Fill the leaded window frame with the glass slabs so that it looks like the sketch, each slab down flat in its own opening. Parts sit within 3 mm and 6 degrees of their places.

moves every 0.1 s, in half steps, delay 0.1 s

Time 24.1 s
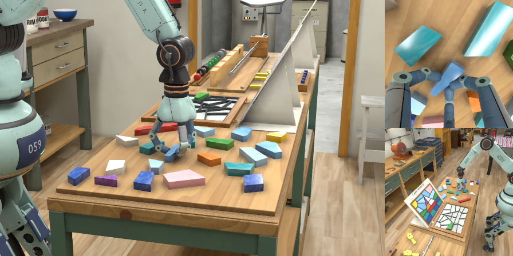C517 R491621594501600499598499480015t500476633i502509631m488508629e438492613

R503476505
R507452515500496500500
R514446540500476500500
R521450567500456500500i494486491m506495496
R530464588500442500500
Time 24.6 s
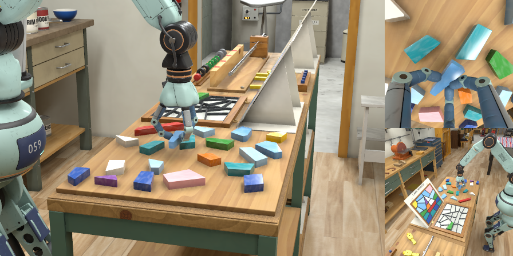C517 R494610602501600499600499497015t500476633i501509632m488508629e434487619

R533478595500436502500
R533484593500432502500
R530484588500430500500
R527482584500428500500
R527482582502428500500
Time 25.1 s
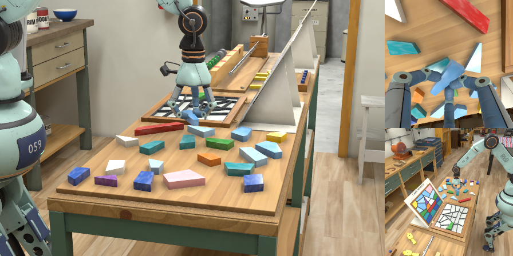C517 R502605627501600499581500558015t500476633i502509632m488508629e436487631

R526486580502428500500m505494495
R526488580500428500500
R526492578500430500500
R526496578502428500500t500513493i495485492
R525500577502430500500
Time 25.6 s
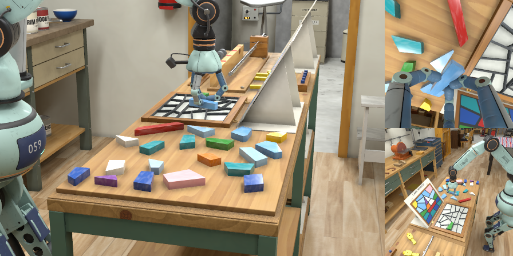C517 R509602649501600499527500596015t500476633i502509632m488508629e439489640

R526502578500430500500
R526504580500428500500
R526506580500428500500
R526510578500430500500
R526512580502430500500
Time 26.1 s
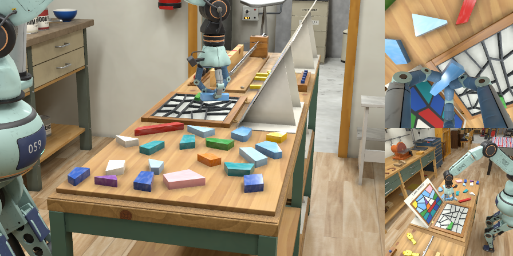C517 R516603671501600499460501592015t500476633i502509632m488508629e444497651

R529514584502428500500
R529516586500430500500
R530520592500430500500
R528522592502432500500t500513492i496485492m505493495
R527524584502442498500
